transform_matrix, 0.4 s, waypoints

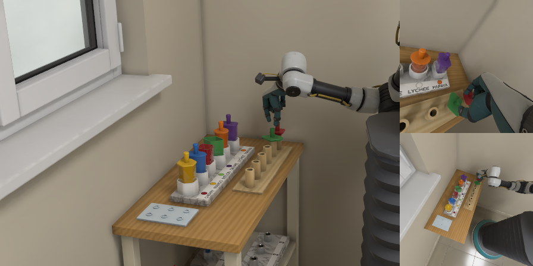R 409 -466 130, 0 0 -100, 52 -85 0, 17, tips 15 24 125, 15 70 126, 6 43 74, -10 40 66, -21 39 59. Base. Camera 302 1498 809, 16 -93 -34, -99 -16 -5
matrix: 0.855 0.519 0.001 0.409 0.519 -0.855 -0.004 -0.466 -0.001 0.004 -1.000 0.130; gripper: 0.017; thumb: 0.015 0.024 0.125; index: 0.015 0.070 0.126; middle: 0.006 0.043 0.074; ring: -0.010 0.040 0.066; little: -0.021 0.039 0.059
base: 0.000 0.000 0.000

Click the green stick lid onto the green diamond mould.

matrix: 0.855 0.519 -0.001 0.409 0.519 -0.855 -0.002 -0.466 -0.002 0.001 -1.000 0.088; gripper: 0.018
